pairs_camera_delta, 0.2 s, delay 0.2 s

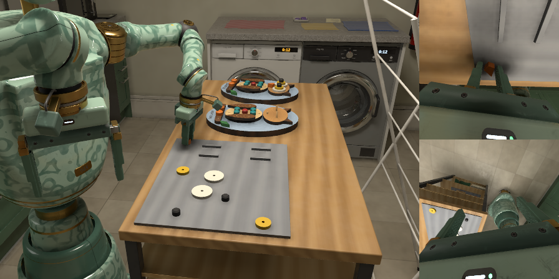R -201 61 607, 2 89 45, -94 18 -30, 110. L -70 -3 1262, -9 87 49, -37 43 -82, 28. Base. Camera 594, -2 -89 -45

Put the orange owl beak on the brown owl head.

R: position x=+0 y=+0 z=+0 | L: position x=+0 y=-7 z=-3 rotation rx=+0.0 ry=+0.2 rz=-0.3 grip=-28 | base forward=+0 left=+0 turn_left=+0.0
